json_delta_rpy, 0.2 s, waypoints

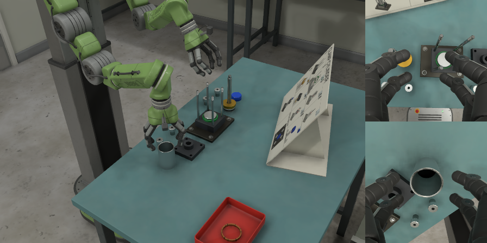R 564 -252 104, 0 0 -100, -71 -71 0, 71, tips 19 -44 147, 18 43 147, -18 43 146, -18 -43 147. L 534 65 216, 55 0 -83, 1 -100 1, 47, tips 18 33 147, 18 -30 147, -18 -29 147, -18 29 147. Base. Camera 1224 -984 935, -49 62 -61, 81 59 -5

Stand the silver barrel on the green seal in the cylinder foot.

{"right": {"position": {"x": -0.7, "y": 0.5, "z": -0.1}, "rotation": {"roll": -0.1, "pitch": 0.0, "yaw": 0.0}, "thumb": {"thumb_x": 0.0, "thumb_y": -0.1, "thumb_z": 0.0}, "index": {"index_x": 0.0, "index_y": 0.3, "index_z": 0.0}, "middle": {"middle_x": 0.0, "middle_y": 0.1, "middle_z": 0.4}, "ring": {"ring_x": 0.0, "ring_y": -0.1, "ring_z": 0.0}}, "left": {"position": {"x": 19.8, "y": 27.4, "z": -1.7}, "rotation": {"roll": 0.0, "pitch": 9.6, "yaw": 0.5}, "grip": 0.29, "thumb": {"thumb_x": 0.0, "thumb_y": -6.0, "thumb_z": 0.0}, "index": {"index_x": 0.0, "index_y": 5.0, "index_z": 0.0}, "middle": {"middle_x": 0.0, "middle_y": 4.0, "middle_z": 0.0}, "ring": {"ring_x": 0.0, "ring_y": -4.0, "ring_z": 0.0}}, "base": {"forward": -0.1, "left": 0.0, "turn_left": 0.0}}
